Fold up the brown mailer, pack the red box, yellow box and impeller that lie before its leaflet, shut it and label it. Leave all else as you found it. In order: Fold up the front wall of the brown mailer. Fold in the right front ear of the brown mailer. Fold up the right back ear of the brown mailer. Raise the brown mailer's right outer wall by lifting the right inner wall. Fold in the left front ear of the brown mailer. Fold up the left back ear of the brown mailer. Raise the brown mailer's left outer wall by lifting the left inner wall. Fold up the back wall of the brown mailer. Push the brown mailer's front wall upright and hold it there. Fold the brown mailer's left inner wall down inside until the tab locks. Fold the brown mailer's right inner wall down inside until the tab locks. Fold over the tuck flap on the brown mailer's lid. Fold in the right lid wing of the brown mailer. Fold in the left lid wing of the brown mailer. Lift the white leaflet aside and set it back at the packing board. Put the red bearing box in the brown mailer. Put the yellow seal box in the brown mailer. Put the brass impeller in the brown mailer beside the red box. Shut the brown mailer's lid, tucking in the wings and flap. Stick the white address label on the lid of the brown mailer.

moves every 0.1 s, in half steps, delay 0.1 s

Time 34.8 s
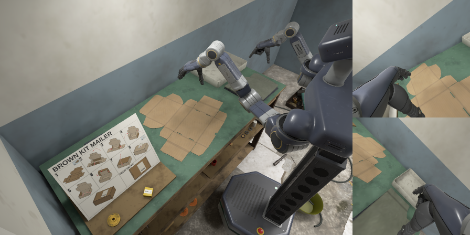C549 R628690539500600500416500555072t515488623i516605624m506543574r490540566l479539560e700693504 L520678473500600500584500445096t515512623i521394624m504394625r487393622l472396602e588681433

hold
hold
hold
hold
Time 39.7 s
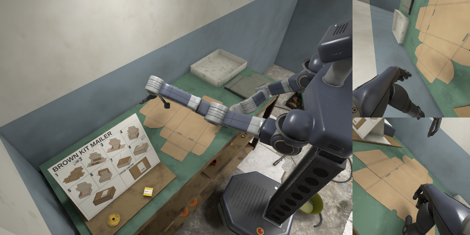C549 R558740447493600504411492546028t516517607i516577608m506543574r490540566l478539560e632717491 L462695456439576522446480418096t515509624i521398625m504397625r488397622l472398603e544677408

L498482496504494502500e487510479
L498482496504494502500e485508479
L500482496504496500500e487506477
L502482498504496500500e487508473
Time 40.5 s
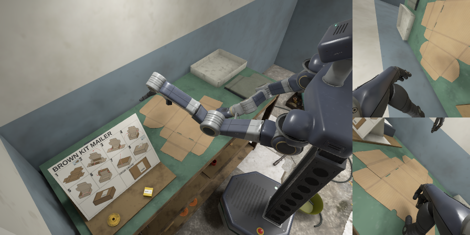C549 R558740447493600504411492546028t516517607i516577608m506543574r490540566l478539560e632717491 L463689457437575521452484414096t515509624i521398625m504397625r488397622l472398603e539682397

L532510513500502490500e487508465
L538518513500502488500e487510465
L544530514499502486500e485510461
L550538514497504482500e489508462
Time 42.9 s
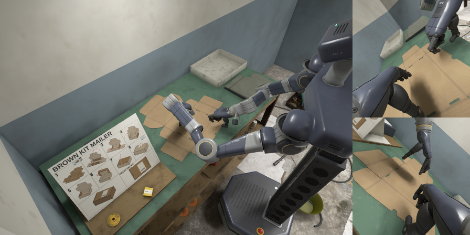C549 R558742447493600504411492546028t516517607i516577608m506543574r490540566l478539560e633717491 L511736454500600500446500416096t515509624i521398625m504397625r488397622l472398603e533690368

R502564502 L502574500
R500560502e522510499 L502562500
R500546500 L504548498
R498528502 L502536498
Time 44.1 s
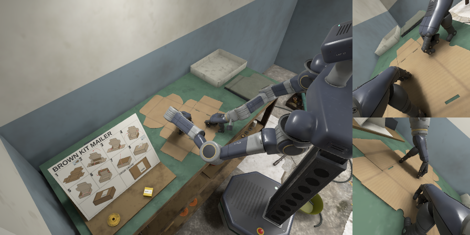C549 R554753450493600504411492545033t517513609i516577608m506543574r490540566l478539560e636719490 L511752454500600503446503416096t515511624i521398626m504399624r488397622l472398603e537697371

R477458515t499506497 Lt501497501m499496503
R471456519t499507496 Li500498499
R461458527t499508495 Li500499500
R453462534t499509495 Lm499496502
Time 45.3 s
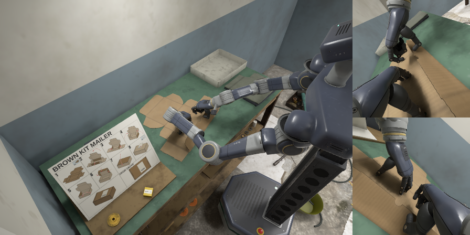C549 R534745468493600504412492546026t515520605i516577608m506543574r490540566l478539560e626709496 L511752454501600504446504416096t516509624i521397625m505398625r488397622l472398603e536696370

R512486496t499495501
R530470489t500496500 Lm497494500
R542460490 Lm496494500
R548458496
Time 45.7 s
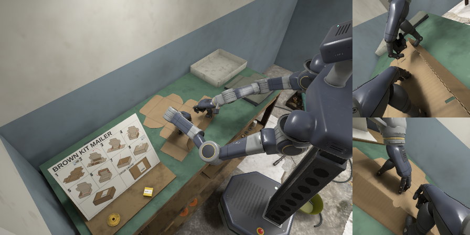C549 R539739466492600504412491546030t515515607i516577608m506543574r490540566l478539560e629710497 L511752454501600503446503416096t516510624i521397625m505398625r488397622l472398603e536696370

R554458502 Lt500497501m496493501
R556460506t501500500e529498517
R538476505e520496513
Rt501501500 L502532498m496493501
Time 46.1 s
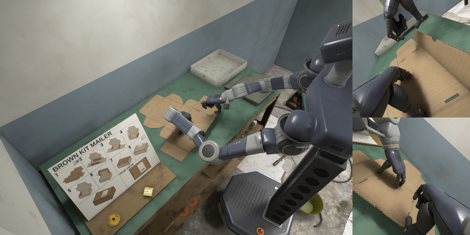C549 R550731467492600504412490546030t516516607i516577608m506543574r490540566l478539560e634710500 L511752454501600503446503416096t515509624i521397625m504398625r488397622l472398603e536696370

L502528498
L502524498
Lm496492501
hold
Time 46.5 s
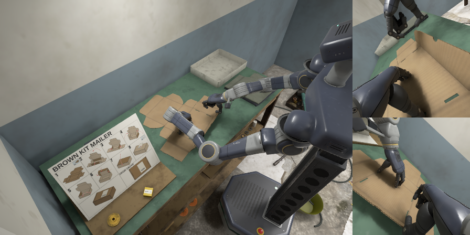C549 R550731467492600504412491546029t516517607i516577608m506543574r490540566l478539560e634710500 L511752454501600503446503416096t515508624i521397625m504397625r488397622l472398603e536696370

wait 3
R500502504
hold
Lt500499500
hold
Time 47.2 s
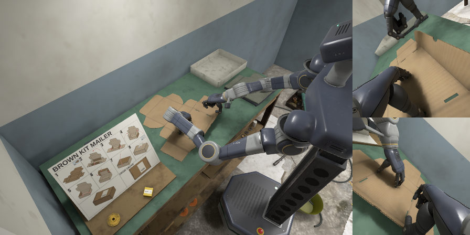C549 R550731467492600504412491546029t516517607i516577608m506543574r490540566l478539560e634710500 L511752454501600503446503416096t515508624i521397625m504397626r488397622l472398603e536696370

hold
R508504492500500502500t501505500i501496500 Lt501499500m497494500
R517508483502500504500t501506500i501495500 Lm498496500
R521510477502500504500i501495500 Lt500498501m499498500
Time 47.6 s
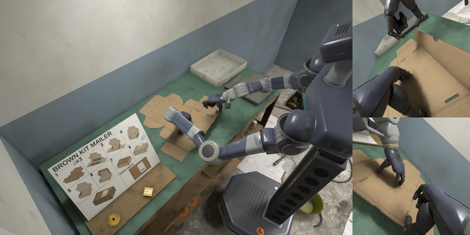C549 R551732466491600505412490546026t516519607i516575608m506543574r490540566l478539560e636711499 L511752454501600503446503416096t515510623i521397625m502393625r488397622l472398603e536696370

R521510477502500504500i500495500 Lm499499500
R521512481i500495500 Lt500497501m499500501
R519514483502500502500t500501499e510510496 Lm500500501
R512526488502500502500t500499499i501497499e514510497 Lm500501501
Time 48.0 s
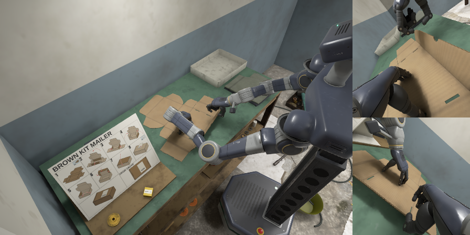C549 R556734461489599506412487546018t517523607i517569608m506543574r490540566l478539560e638714498 L511752454501600502446502416096t515510624i521397625m502393625r488397622l472398603e536696370

R504538496t500507498i501492497m500500498r500500498l501501498e518512495 Lm500502501
R498548502t500502500i500499500m500501500r501500500l501500500e520512493 Lm500503502
R496548504t501507498i501494498m500500498r500500499l501500499e520510493 Lt500496501m501503502
R496530502t500500501i499504502m500500501r500500501l500500501e512506496 Lm501504502
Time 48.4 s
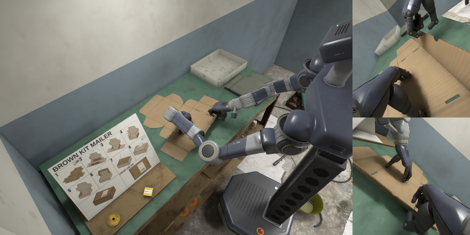C549 R556743460488599507412486546012t517526606i518564607m506543573r490540565l479539559e642717496 L511752454501600502446502416096t515510624i521397625m503393624r488397622l472398603e536696370

R498510502m500500501 Lm501505502
Lt499495501
Rt500503500i500496500 Lm501506502
Rt501505500i501495500 Lt499494501
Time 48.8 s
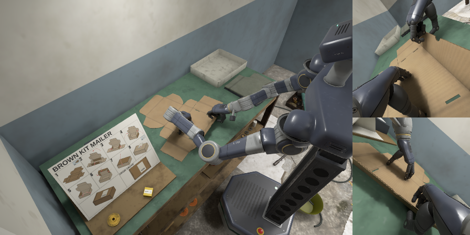C549 R556745460488599507412486546013t517527606i517567608m506543574r490540566l479539560e643717496 L511752455501600503447502415096t516511623i521397625m503394625r488397622l472398603e536696370

Ri501495500 Lm501507503
Rt500503500i500495500 Lt499493502m501508503
Ri501495500
Rt500501500i501495500 Lt499492501m501509502
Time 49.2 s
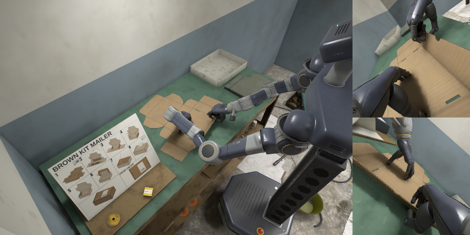C549 R556745460488599507412486546005t518532606i518561608m506543574r490540566l479539560e643717496 L511752455501600503447503415096t516511623i521397625m504394625r488397622l472398603e536696370

Rt500502500i501495500 Lm501510502
Rt500503500i500495500 Lt498493501
Rt500504500i500495500 Lt498494501m501511502
Rt500504500i500495499
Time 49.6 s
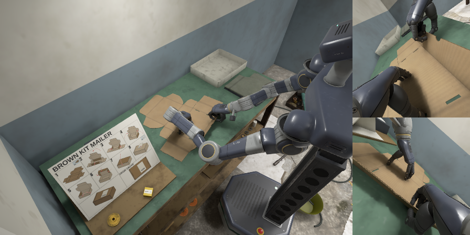C549 R556745460488599507412486546000t517534606i519555608m506543574r490540566l479539560e643717496 L511752455501600503447503415096t515510623i521397625m504394625r488397622l472398603e536696370

Rt500499499i500499499 Lm501512502
Rt501506496i502492495m500500499r500500499l500500499
Rt502514491i503486490m500500497r500500497l501500497 Lm501513502
Rt502520488i504481486
Rt502519488m500500497r500500497 Lm501513502
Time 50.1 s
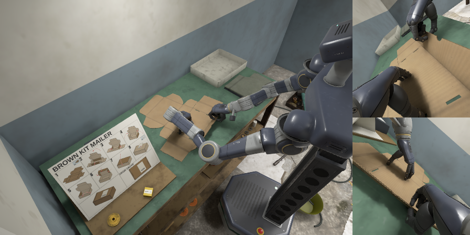C549 R556745461488599507412486546000t518536606i520553608m506543572r490540564l479539558e643717496 L511752455501600503447503415096t515510623i521397625m504395625r488397622l472398603e536696370

Rt502519488i504481486m500500497r500500497l501500498 Lm501514502
Rm500500497l501500498 L504520492
Rm500500497r500500497l500500498 L512498488
R504502500m500500497r500500497l500500498 L521476487m501515502
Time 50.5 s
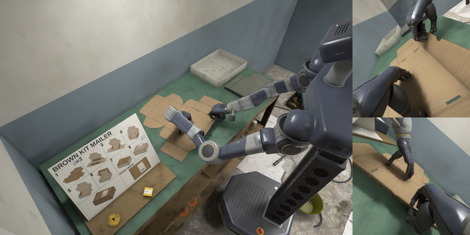C549 R555745461487599507412485546000t518537606i519553608m506544569r490540561l479539555e643717496 L511752455501600502447502415096t514509623i521397625m503396625r488397622l472398603e536697369

R507502514 L520474505t500499501
R513500531t502519487i504482487m500500497r500501498l500501498 L515484529t501503500m500495499
R516502543 L512494540t501504500m499489499
R514504543t502515491i503487492 L512500540t501503500m499489499
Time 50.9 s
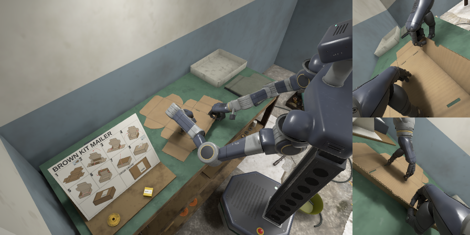C549 R556744464487599507412485545000t518537606i519552607m507544565r490540558l479540553e647717498 L515748457500600500446500416090t514507624i521397625m505406626r488397622l472398603e536695372

R509506530t501505497i501495498m500500501r500499500l500499500 L509514524
R505506514t500499500i500501500r500499501l500499501 L504526508
Rt500498500i500503501 L500530498
R502502504t499497500i499504500m500500501 L500530498e504504504
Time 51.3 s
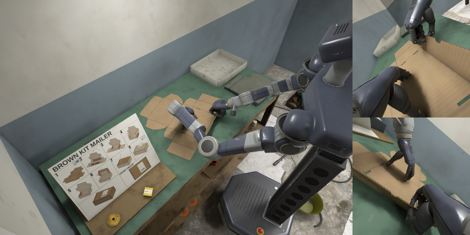C549 R558745469487599507412486545000t518535606i520552606m507544566r491540558l478539553e650716499 L516751462501600500446501416096t515509624i521397625m504398625r488397622l472398603e537696375

R502480500t500495501i499505500e490492508 L502528498m500499500
R504458498t499489501i498514501m500500504r500500503l500500503e482486511
R504448498t497483502i497519501m500500505e478486511 Lm499498501
R504450498t497482508i496526511m500500506l501499503e478488509 Lm499497502
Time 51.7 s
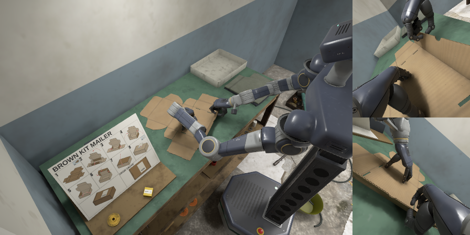C549 R559739469488599507412486546011t518527607i518562607m507543568r491539560l478539555e647714501 L516752462501600502446502416096t515511623i521397625m505399624r488397622l472398603e537696375

R502470498t499481515i498524518m500500504r500500502l501499502e486492505 Lt500497501
R500490500t500486515i499516515m500500503r500500502l500500502 Lm498496502
Rt501491509l500500502 Lt500497501m498496502
Rt500497503r500500502 Lt500497501
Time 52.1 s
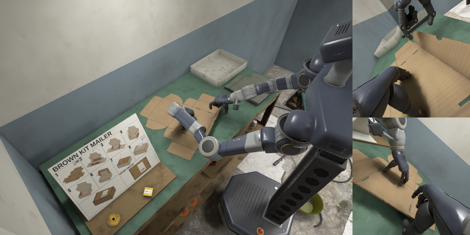C549 R559733468488599507412486545047t516505623i515590625m507543573r491539563l479538558e645713501 L516752462501600503446503416096t515510624i521397625m505399624r488397622l472398603e537696375

R502500506500498500500t500499501l500500501 Lm498495502
R511494524500486504500r500500502l500501501 Lt500497501m497495502
R520488541502472508500t499499500 L502526496m497495502
R528486551502466508500r499501501 Lm497495501
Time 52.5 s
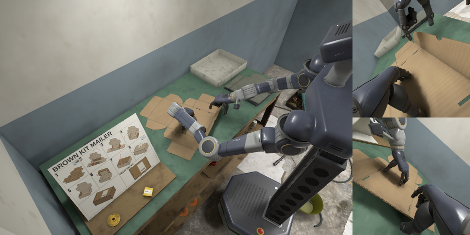C549 R561732471485599506409484539048t516503625i515590625m507543574r491539565l478539559e654712504 L516752462501600503446503416096t515509624i521397625m505398625r488397622l472398603e537696375

R528486553502466508500e597460534 Lm497495501
R526486553502466508500e593448534
R524492549502466506500e583446527 Lm497494501
R516514541500474506500
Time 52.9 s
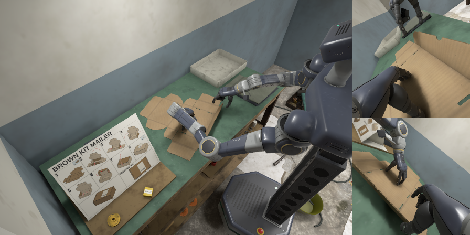C549 R566729482478598503403478514049t515503624i515590625m507543574r490540566l478539559e674702511 L516752462501600503446503416096t515509624i521397625m505398626r488397622l472398603e537696375

R507538528500484504500 Lm496494501
R497562518500492502500
R490574510 Lm496493500
R475560513
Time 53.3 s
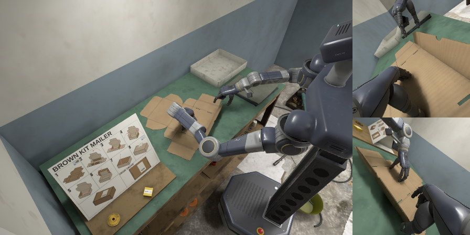C549 R568739488476597501403476503049t515503624i515590625m507543574r490540566l478539559e680703509 L516752462501600503446503416096t515509624i521397625m504398626r488397622l472398603e537696375

R461534521
R449510526
R443496526 Lm496493500
R441488514e439484522
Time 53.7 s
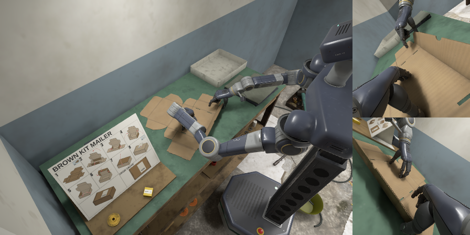C549 R559745492476597501403476503049t515503624i515590625m507543574r490540566l478539559e671703511 L516752462501600503446503416096t515509624i521397625m504398625r488397622l472398603e537696375

R440484502t500501500 Lm496492500
R442482486
R447484472
R458486456t501503500
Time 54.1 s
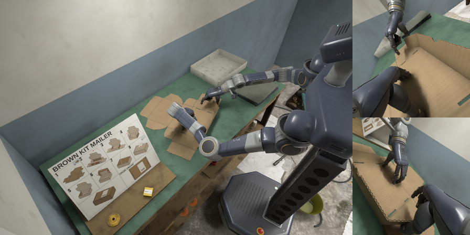C549 R546742491476597501403476503050t514501624i515590625m507543574r490540566l478539559e657701513 L516752462501600503446503416096t515510624i521397625m503395625r488397622l472398603e537696375

R472490447 Lm498496501
R486498441t502504500 Lm499497501
R496504444e479518483 Lm500498501
R504508452 Lm500499501
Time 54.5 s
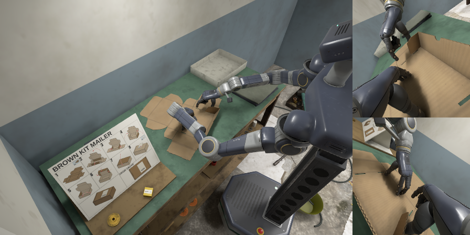C549 R541740480476597501403476503048t514504624i515590625m507543574r490540566l478539559e650705510 L516752462501600503446502416096t516510624i521397625m502393625r488397622l472398603e537696375

R509512460t502501501 Lm500500501
R513516466 Lt499497501m500501501
R515516473 Lm501502501
R511510482t501499500 Li500501500m501500501
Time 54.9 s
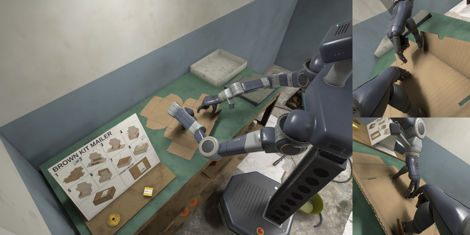C549 R543743471475597501403475503046t515506625i515590625m507543574r490540566l478539559e651710506 L516752462501600503447502415096t516510624i521397625m503393625r488397622l472398603e537696375

R502502496t501498500 Lt499493502i500503501m501503501
R486488511t501497500 Lt499490502i500505501m501504501
R473472521 Lt499491502i500504501
R481450519t501497499 Lt499492502i500502500
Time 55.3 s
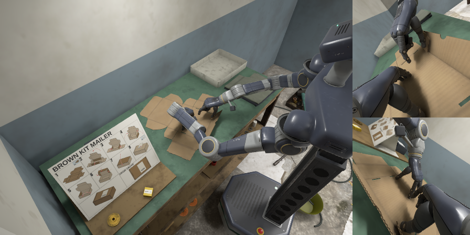C549 R542741471476597501403476503047t516504625i515590625m507543574r490540566l478539559e648708507 L516752462500600502447502415096t516510624i521400626m503393624r488397622l472398603e537696375

R495430516t500498499e483458529 Lt499493502
R504418512t500500499 Lt499494501i500499500
R506422512t499500500 Lt499495501
R504454506 Lt499496501
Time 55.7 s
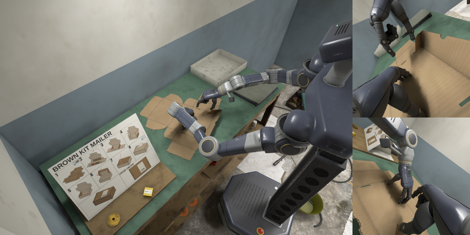C549 R541726475475597501403475503049t516503624i515590625m507543574r490540566l478539559e645699513 L516752462500600502447502415096t516510624i521399626m503394624r488397622l472398603e537696375

R502486502 Lt499496501
R500500500 Lt499497501i500499500
hold
hold
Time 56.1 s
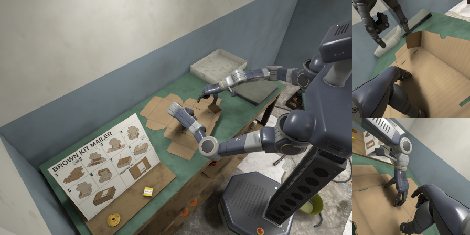C549 R541722475476597501403476503049t515503624i515590625m507543574r490540566l478539559e645698513 L516752462500600502447502415096t516511624i521399626m503394624r488397622l472398603e537696375

Lt499497501m501503502
Lt499493502i500501500m501504502
Rt500501500 Lt499488503i500503501m501505502
R487506524500494496500t500505496i500492488 Lt499487503i500503501m501506502
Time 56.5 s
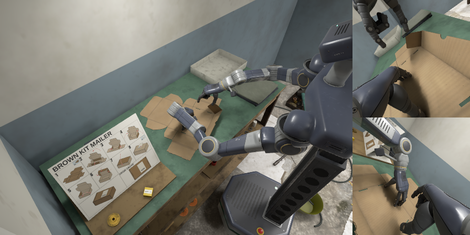C549 R541722475476597501403476503049t515503624i515590625m507543574r490540566l478539559e645698513 L516752462500600502447502415096t516510624i521401626m503394624r488397622l472398603e537696375

R472516561500486492500t501511488i501488482 Lt499489503
R461520589502482492500t501511483e495456522 Lt500491502i500501500m501505501
R458520595502482492500t500506489i500498493 Lt500492502
R458520593500480492500t500503493i500500499 Lt499493502
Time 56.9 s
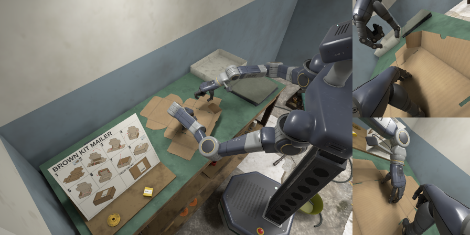C549 R535726489481598500402481493031t516515611i516578608m507543574r490540566l478539559e643690517 L516752462500600502447502415096t516509624i521401626m503394624r488397622l472398603e537696375

R459520591500480492500t499501499i500497499 Lt499494502i500499500
R459522591502480492500t500506499i501492497m500500498r500500498l501500498 Lt499494502i500498500m501503502
R461522591502480490500t500502499i500498499m499500500r501500500l501500500 Lt499495501i500497499
R465530577502484492500t500500499i499503501m500500501r500500501 Lt499496501
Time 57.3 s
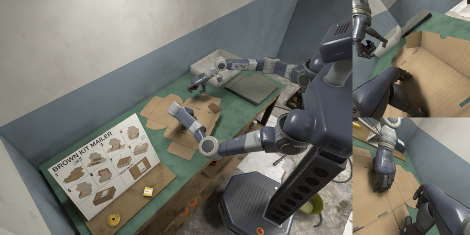C549 R527730509488599498403488478025t516518608i517573606m507543573r490540565l479539559e633686515 L516752462500600502447502415096t516510624i521401626m503394624r488397622l472398603e537696375

R474542555502488496500 Lt499494502i500499500
R487558532502492498500i500503501 Lt499495501
R496570512 Lt499496501i500498499m501503501
R500576502e485524481 Lt499494502i500499500m501504501
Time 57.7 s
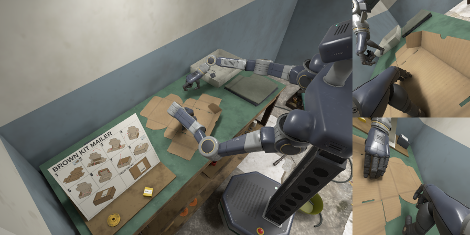C549 R522741519491600497405491470029t516517607i516578608m506543575r490540566l479539560e624689510 L516752462501600502447502415096t516510624i521400626m503394624r488397622l472398603e537696375

R500576500 Lt499495502
R500562498 Lt499496501
R498540496 Li500499500m501503502
R494518492 Lt499497501
